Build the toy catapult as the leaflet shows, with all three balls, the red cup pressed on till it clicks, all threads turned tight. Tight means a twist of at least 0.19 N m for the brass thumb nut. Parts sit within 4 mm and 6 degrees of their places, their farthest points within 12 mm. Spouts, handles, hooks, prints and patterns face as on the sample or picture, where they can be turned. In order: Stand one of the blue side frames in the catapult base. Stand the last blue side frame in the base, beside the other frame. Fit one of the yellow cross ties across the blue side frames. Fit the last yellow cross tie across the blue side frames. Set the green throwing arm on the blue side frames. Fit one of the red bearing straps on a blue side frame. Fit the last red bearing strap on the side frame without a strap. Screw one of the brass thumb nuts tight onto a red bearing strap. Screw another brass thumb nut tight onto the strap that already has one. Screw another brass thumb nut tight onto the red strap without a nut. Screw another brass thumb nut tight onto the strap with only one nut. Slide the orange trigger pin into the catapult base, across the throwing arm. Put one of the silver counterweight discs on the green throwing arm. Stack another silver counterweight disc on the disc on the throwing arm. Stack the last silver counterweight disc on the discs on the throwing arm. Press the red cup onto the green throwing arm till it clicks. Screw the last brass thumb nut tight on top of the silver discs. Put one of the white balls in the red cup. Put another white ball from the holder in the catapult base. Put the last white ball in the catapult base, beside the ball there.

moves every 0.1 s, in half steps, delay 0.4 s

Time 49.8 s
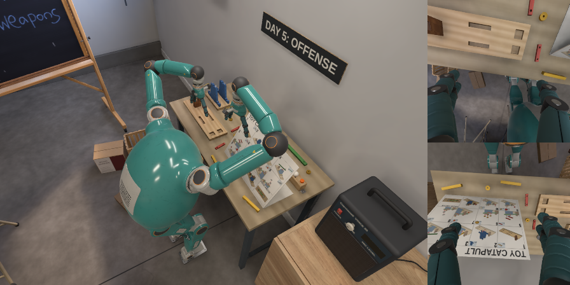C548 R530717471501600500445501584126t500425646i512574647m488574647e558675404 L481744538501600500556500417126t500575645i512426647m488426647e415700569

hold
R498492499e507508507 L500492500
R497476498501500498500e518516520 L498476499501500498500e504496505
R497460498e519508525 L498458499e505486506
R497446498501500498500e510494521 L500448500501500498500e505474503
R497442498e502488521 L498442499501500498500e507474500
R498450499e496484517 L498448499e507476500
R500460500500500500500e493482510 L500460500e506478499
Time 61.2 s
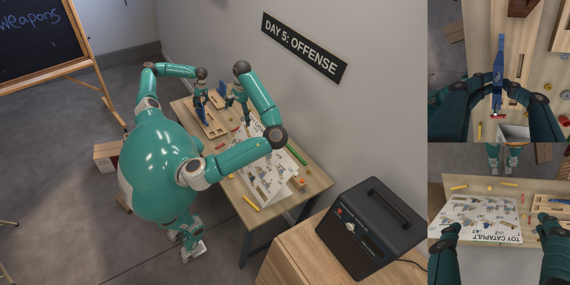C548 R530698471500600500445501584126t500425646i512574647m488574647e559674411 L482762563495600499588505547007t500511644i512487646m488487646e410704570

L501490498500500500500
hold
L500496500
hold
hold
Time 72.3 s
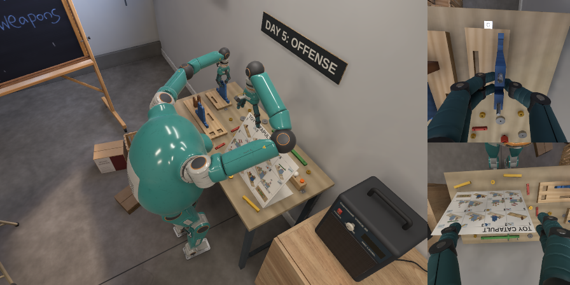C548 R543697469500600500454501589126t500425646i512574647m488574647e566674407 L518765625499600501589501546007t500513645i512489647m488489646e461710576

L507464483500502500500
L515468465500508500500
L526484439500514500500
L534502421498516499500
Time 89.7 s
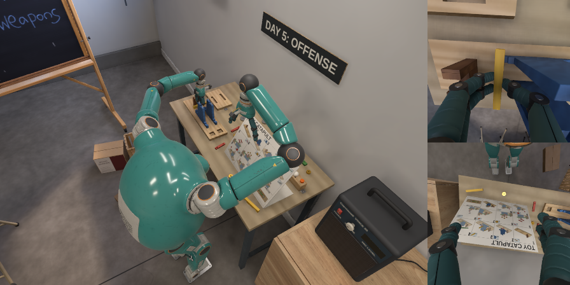C548 R535697446500600500437501578126t500425646i512574647m488574647e570674391 L480777583498600503546503411007t500512645i512487647m488487646e422713536

Lt500472484i500526487
hold
L498500499
L498502496503498500500
L500506497
L500508500
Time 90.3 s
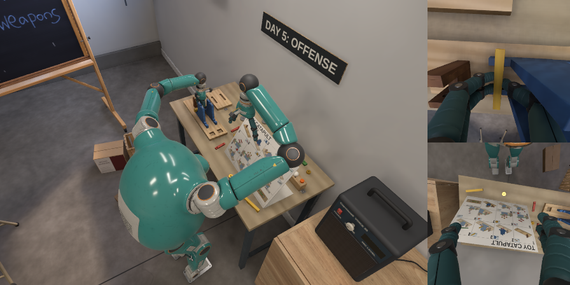C548 R535697446500600500437501578126t500425646i512574647m488574647e570674391 L481781582499600503546503411007t500512645i512487647m488487646e422715536

L500510500
L499512502
L500512500
L500514500
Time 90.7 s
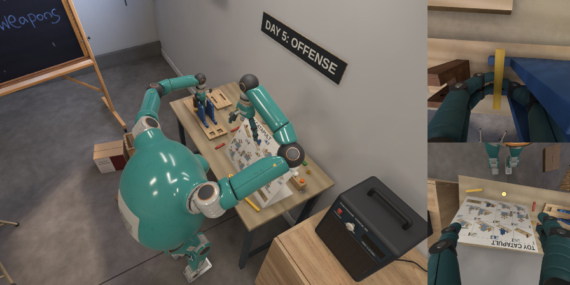C548 R535697446500600500437501578126t500425646i512574647m488574647e570674391 L481782581499600504547504412007t500512645i512487647m488487646e421715536

L500512500
L497514500
L497518500
L499522502
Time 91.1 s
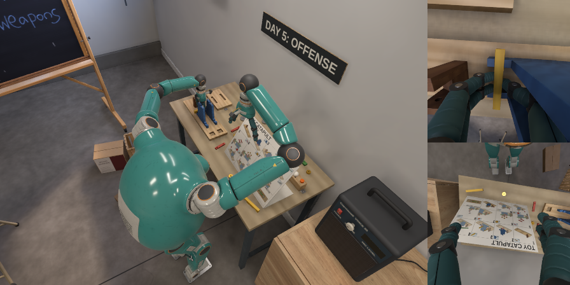C548 R535697446500600500437500578126t500425646i512574647m488574647e570674391 L481784581499600504547504412007t500512645i512487647m488487646e421716536

L500500500
L500498500
Lt500473485m500525487
hold
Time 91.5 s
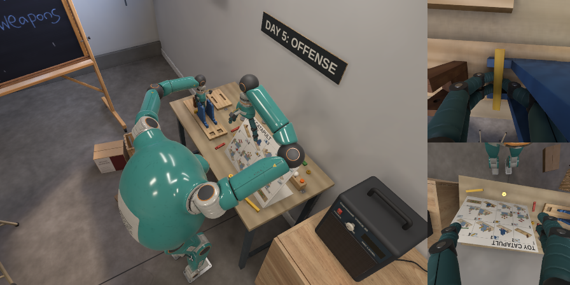C548 R535697446500600500437500578126t500425646i512574647m488574647e570674390 L481785581499600504547504412007t500511645i512487647m488487646e421716536

hold
hold
hold
hold
